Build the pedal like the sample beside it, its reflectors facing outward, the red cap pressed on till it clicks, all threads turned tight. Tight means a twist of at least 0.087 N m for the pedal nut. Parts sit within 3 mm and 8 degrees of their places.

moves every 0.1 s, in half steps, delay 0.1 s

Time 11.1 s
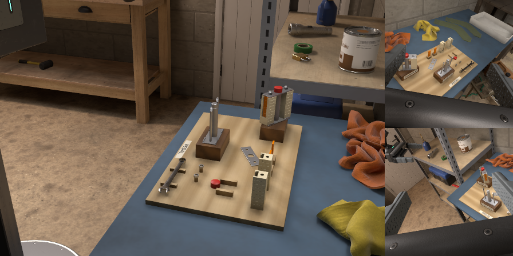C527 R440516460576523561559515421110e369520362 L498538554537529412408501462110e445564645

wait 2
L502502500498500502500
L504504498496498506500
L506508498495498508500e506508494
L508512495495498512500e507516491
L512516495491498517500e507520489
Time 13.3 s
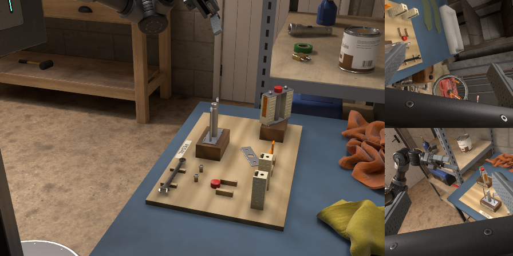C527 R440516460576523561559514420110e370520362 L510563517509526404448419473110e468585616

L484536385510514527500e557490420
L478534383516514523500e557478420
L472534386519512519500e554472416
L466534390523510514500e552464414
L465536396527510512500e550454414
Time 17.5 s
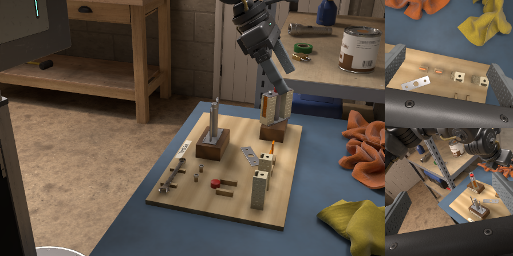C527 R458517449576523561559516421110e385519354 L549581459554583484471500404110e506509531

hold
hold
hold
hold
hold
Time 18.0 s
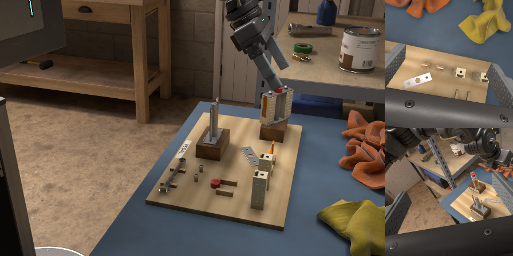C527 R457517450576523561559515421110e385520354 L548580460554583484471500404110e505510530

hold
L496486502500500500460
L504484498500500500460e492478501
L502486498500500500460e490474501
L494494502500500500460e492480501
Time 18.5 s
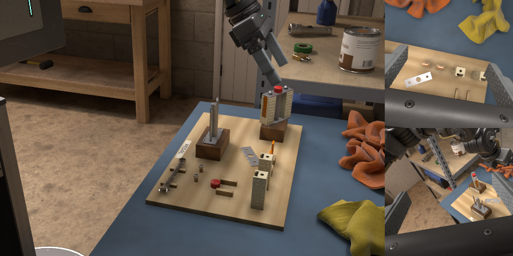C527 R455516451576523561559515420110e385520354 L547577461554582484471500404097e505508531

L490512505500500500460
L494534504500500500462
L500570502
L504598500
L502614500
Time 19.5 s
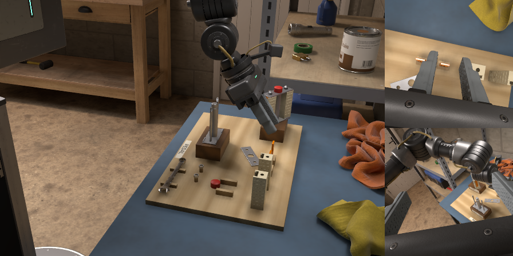C527 R455516451576523561559515421110e385520354 L546610461554582484471500404031e509527528

hold
hold
hold
hold
hold
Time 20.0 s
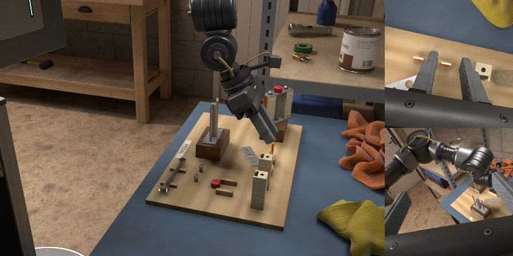C527 R455516451576523561559514421110e385520354 L546614461554582484471500404031e509530527

L504506500
R500500500 L506514498
L506528498
L504538498
L502536500
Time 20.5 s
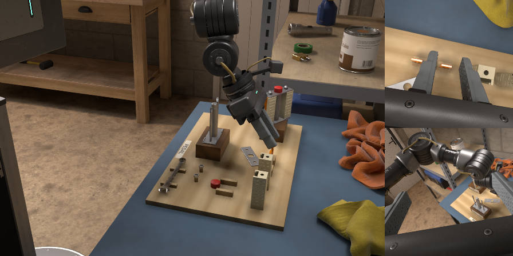C527 R455516451576523561559514421110e385520354 L547618461554582484471500404031e509532527

L500522500
L500510500
hold
hold
L498498500500500500482
hold
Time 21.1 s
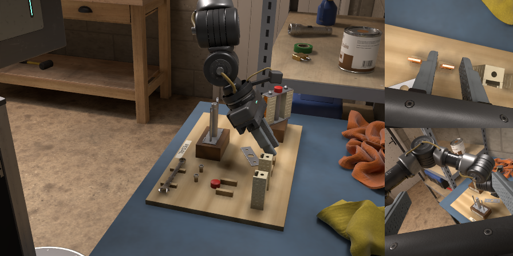C527 R455516451576523561559515421110e385520354 L547622461554582484471500404031e509535526

hold
L500500500
hold
hold
L500500500500500500495
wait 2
L500492500
L500480500
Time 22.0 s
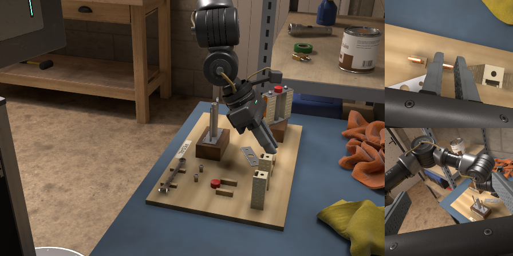C527 R455516451576523561559515421110e385520354 L547622461554582484471500404016e509535526

L500450500
L498426496
L489408483
L480408467
L473430452
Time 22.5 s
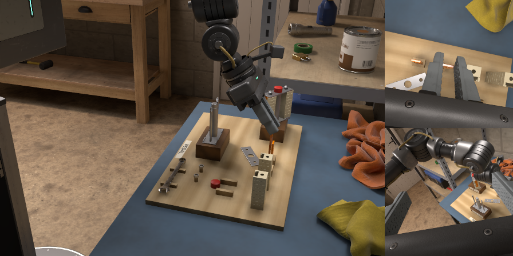C527 R455516451576523561559514421110e385520354 L546606458554582483471500404016e508527527

L470460444
L477490455
L486508475
L495520492
L500522500
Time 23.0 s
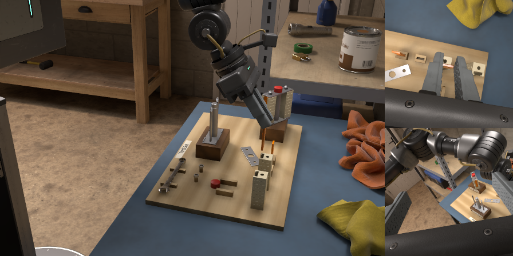C527 R455516451576523561559515421110e385520354 L540600448554582484471500404016e504522517

L500514502
hold
hold
L500500500
hold
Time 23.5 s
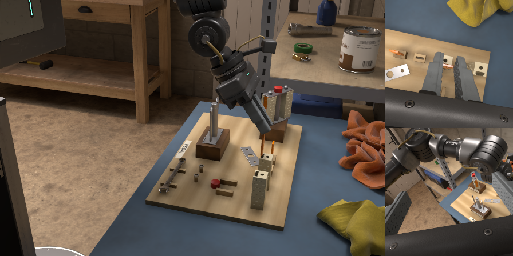C527 R455516451576523561559515421110e385520354 L540602448554582484471500404016e504524516

hold
L502502500
L502502498
L502504498
L500504500
L500506500
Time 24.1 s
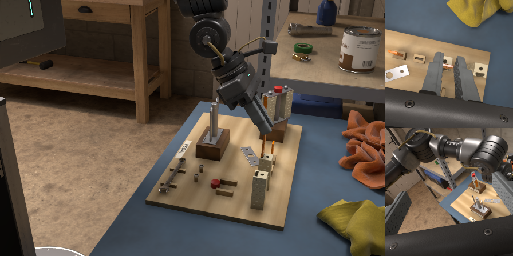C527 R455516451576523561559515421110e385520354 L540603448554582484471500404016e504524516

L500506500
L500508500
hold
L500502500
hold
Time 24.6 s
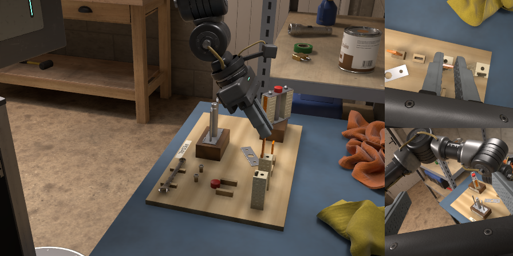C527 R455516451576523561559515421110e385520354 L540605448554582484471500404016e504526516

hold
L500504500
L500510502
L500524502
L500536502e500514494
L498544500e500522494
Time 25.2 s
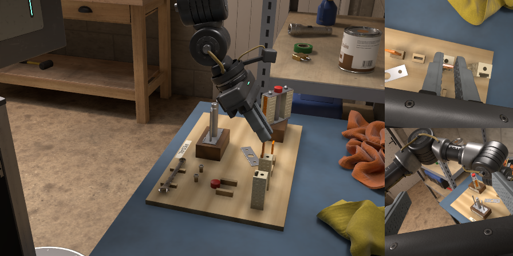C527 R455516451576523561559515421110e385520354 L541608448554582484471500404016e504527516

L498540500
L498530500
L500518500
hold
L500502500500502498522
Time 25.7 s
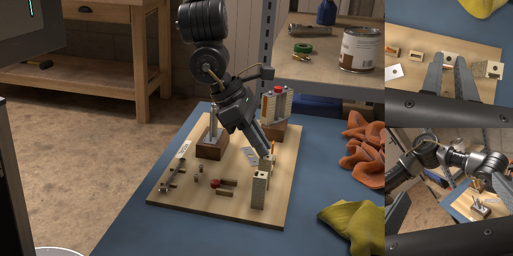C527 R455516451576523561559515421110e385520354 L540616448554582484471500404016e504532515

hold
L500500502500500500500
hold
L500498500
hold
hold
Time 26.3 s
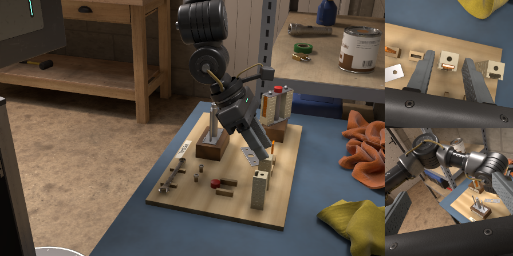C527 R455516451576523561559515421110e385520354 L541616448555582483471500404038e504532515

hold
L502504500
L504510498
L506518498
L504524498
L502522500
L502514500
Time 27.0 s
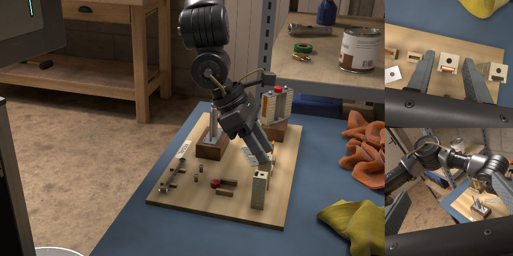C527 R455516451576523561559515421110e385520354 L541619448555582484471500404038e504535514

hold
L500502500
hold
L500500500500500500483
hold
hold
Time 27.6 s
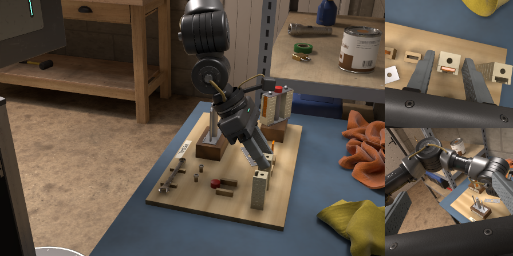C527 R455516451576523561559515421110e385520354 L542621448555582483471500404038e504536514

hold
hold
hold
L498500500500500500494
hold
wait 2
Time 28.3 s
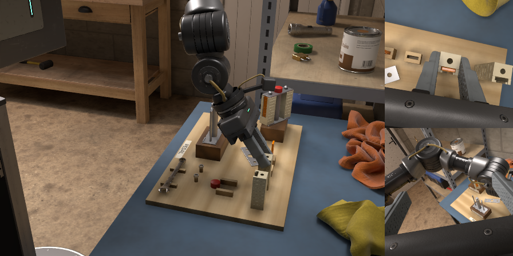C527 R455516451576523561559515421110e385520354 L542621448555582483471500404026e504536514

L500492502
L500478502
L500446502
L498418504500504500500
L491394517500516500500
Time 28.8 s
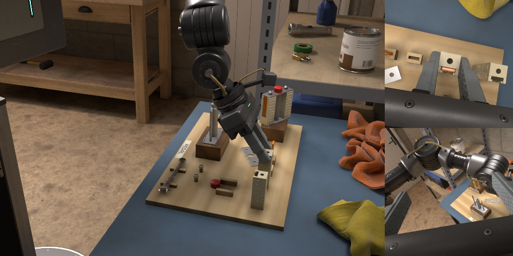C527 R456516451576523561559515421110e385520354 L542616448555582483471500404026e504533515

L482388531500532500500e516414579
L474392556500556500500
L463408577500576500500
L454440589500588502500
L448468594500594502500
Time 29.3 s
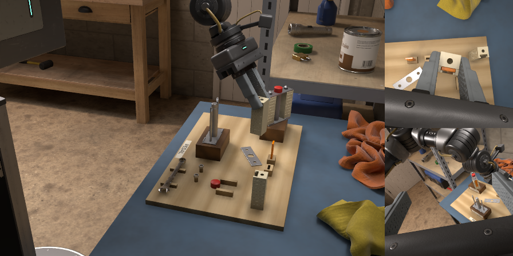C527 R455516451576523561559515421110e385520354 L536590458546582465439501421026e509515540

L447490596500596502500
L445496596500596502500
L445498596498594502500e475520626
L448500592498588500500
L459500575498570500500
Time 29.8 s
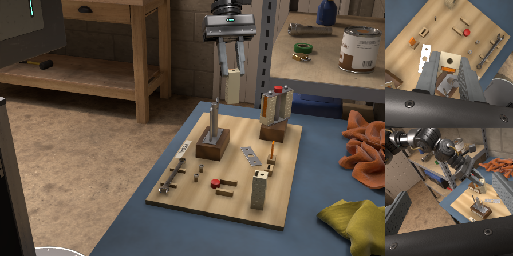C527 R456516451576523561559515421110e385520354 L523586482506582444400500490026e507518581

L472502552500552502500
L484504527502530502500
L495508510
L498510502
L500512502
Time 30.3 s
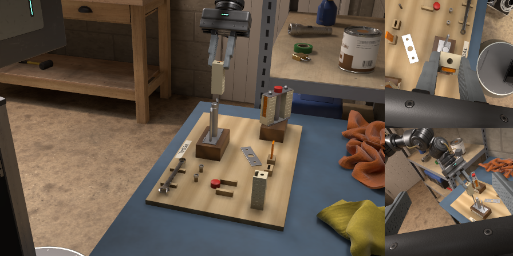C527 R456516451576523561559515421110e385520354 L517586494483582446404500529026e504519590

L500508502
L500504500
hold
hold
hold
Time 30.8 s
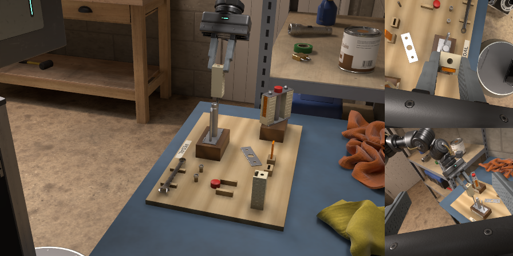C527 R455516451576523561559515421110e385520354 L517588494483582446404500529026e504520590

hold
L502500498
L502502496
L502504498
L500504500
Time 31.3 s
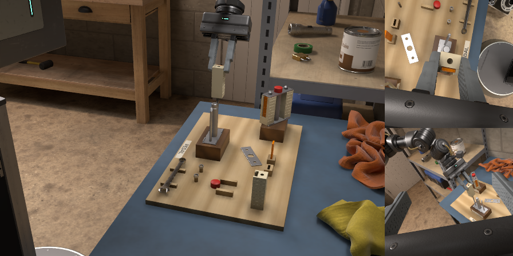C527 R455516451576523561559515421110e385520354 L517589494483582446404500529026e505520589

L500506500
L500506500
L500508500
hold
hold
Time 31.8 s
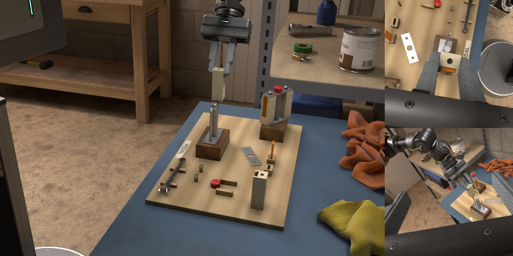C527 R455516451576523561559515421110e385520354 L517590493483582446404500529026e505521589

hold
L498506500
L498514500
L500532500
L500546500
L500556500
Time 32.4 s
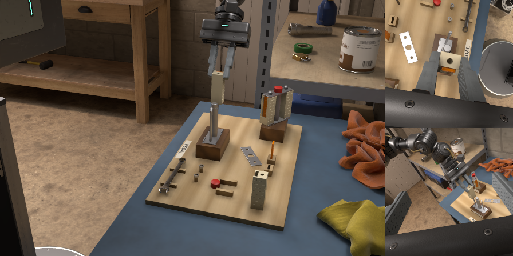C527 R455516451576523561559515421110e385520354 L517594493483582446404500529026e505523589

L500558502
L500558502498500498500e504524498
L498554502
L498540500
L500522500
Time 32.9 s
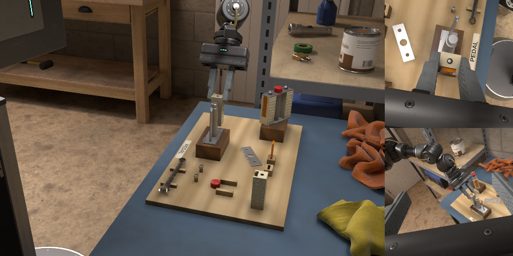C527 R455516451576523561559515421110e385520354 L517608494484582445404501529026e507530588

L500508500
L498502500500500500515
hold
hold
hold
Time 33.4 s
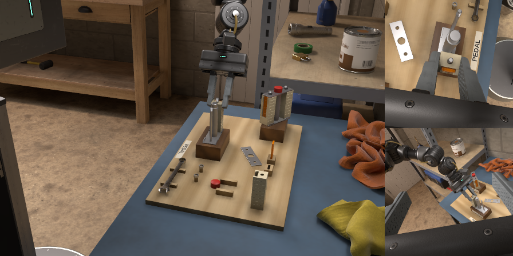C527 R455516451576523561559515421110e385520354 L517611494484582445404501529031e507531587

hold
hold
L500488500
L500476500
L502454500500498500500
L504440498500496500500
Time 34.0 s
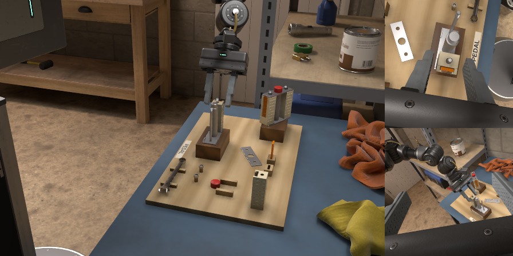C527 R455516451576523561559515421110e385520354 L517609494484582445404501529041e507531588

L511448489500484500500
L525472480502468500500
L544490467502444500500
L559498456500424500500e512494467
L567500451500412500500
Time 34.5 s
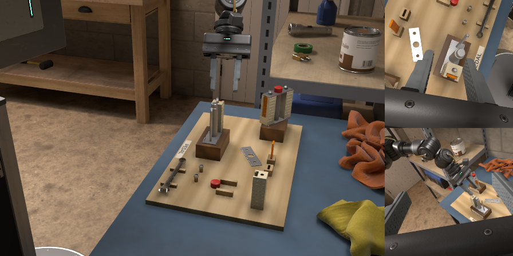C527 R455516451576523561559514421110e385520354 L522600490497582443400500507041e506527587

L569500453500406500490
L569500453500406500500
L569504453500404500500
L567518457500408500500e512488359
L561538462502412498500
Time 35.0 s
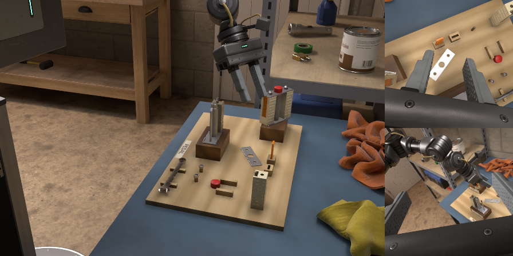C527 R455516451576523561559514420110e385520354 L539600478537583458426499433041e511524566

L548556471502430498500
L531566480502450498500
L518554493500472500500
L508534499
L502514502
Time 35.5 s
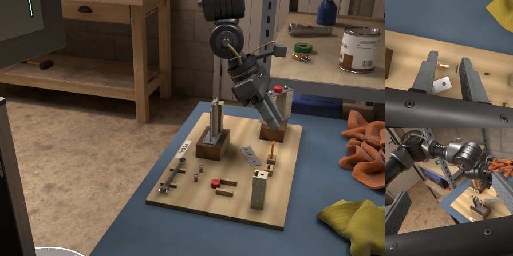C527 R455516451576523561559515421110e385520354 L550612471554583483471500404031e512530539

hold
hold
hold
hold
L500506502
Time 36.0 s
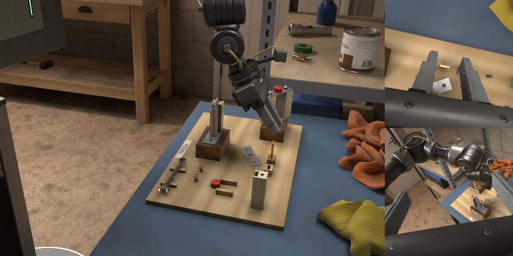C527 R455516451576523561559515421110e385520354 L550614471554583484471500404031e512531538

L500514502
L500528500502500498500
L500536500
L500534500
L500522500
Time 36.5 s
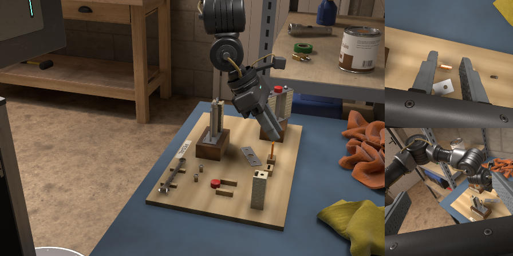C527 R455516451576523561559515421110e385520354 L550619471554582484471501404031e512535537

L500508500
L498502500
hold
L498500500500500500482
L500500500
